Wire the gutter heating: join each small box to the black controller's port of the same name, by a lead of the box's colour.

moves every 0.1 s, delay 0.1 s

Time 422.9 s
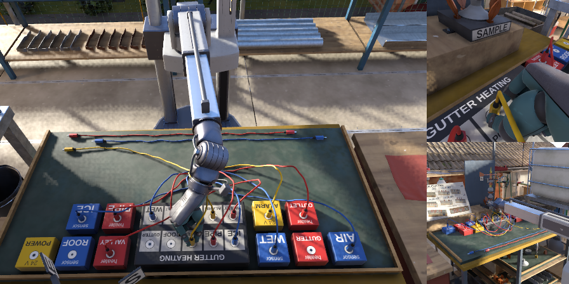C550 R485696329521588457411499455000t515541622i517563622m507533570r492529564l483531557e494655390

R499500499
R498499499
R498499500
R498499500t506535479i507463483
Rt507537476i508460480
R498499500500500500500
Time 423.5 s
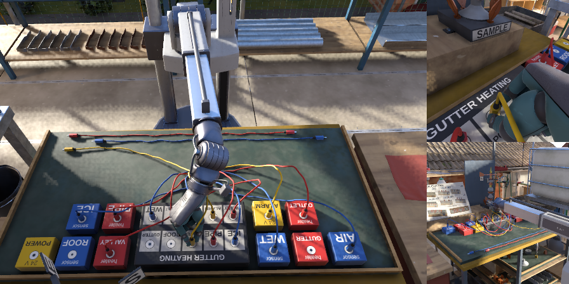C550 R486696329521588458411500455000t514541622i516563622m507533570r492529564l483531557e494654390

hold
Rt507537477i508461481
Rt504522488i504474491m500500503r500500502l500500502
Rt501492500i500504501m500501506r499501507l500500505
Rt500468501i498525500m500503514r499502512l500501511
Rt499462500i497529499l500501508
R500500500t500469499m499503510r500502506
Rt500488499i500508499m499501504r500501503l500501502
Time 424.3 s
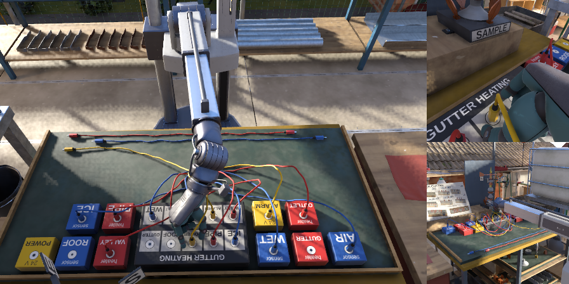C550 R485695329521588458411500455036t515510623i515586623m507535583r491531576l482531566e494654390

Rm500501502l500501504
Rt500502500l500501504
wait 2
R499500500
Rl500500501
R498496503
